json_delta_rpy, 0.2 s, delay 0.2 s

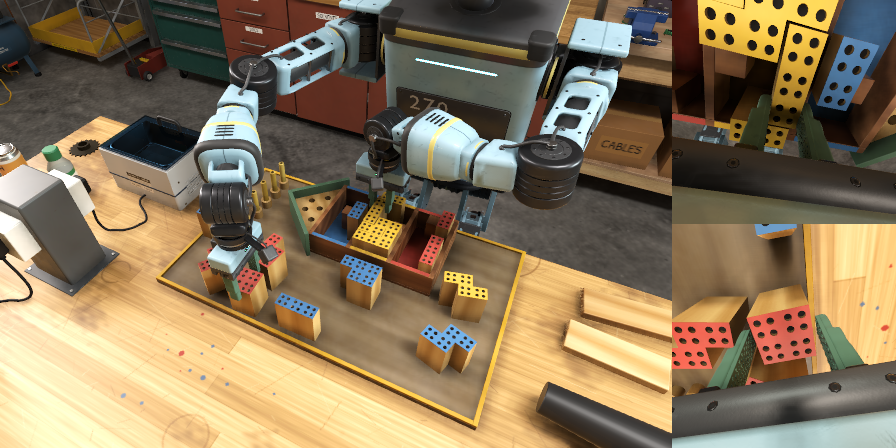R 622 -235 91, 0 0 -100, 100 8 0, 64. L 301 -78 93, -1 -1 -100, 0 -100 1, 27. Base. Camera 1028 187 800, -63 -33 -71, -45 89 -2

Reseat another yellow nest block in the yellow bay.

{"left": {"position": {"x": 0.0, "y": 0.0, "z": 3.0}, "grip": 0.63}}
